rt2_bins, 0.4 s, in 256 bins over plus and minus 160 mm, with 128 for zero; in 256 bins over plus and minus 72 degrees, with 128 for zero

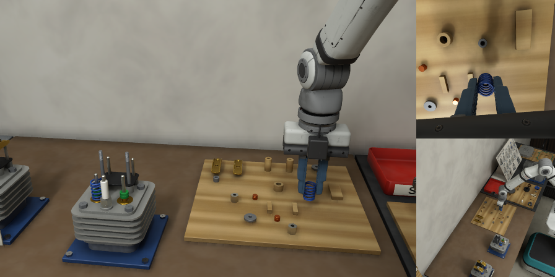R 564 181 58, 0 0 -100, 0 -100 0, 21. Base. Camera -137 285 450, 91 12 -40, 13 -99 0

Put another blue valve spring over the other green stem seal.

0 99 189 171 128 128 128 231 128 128 128
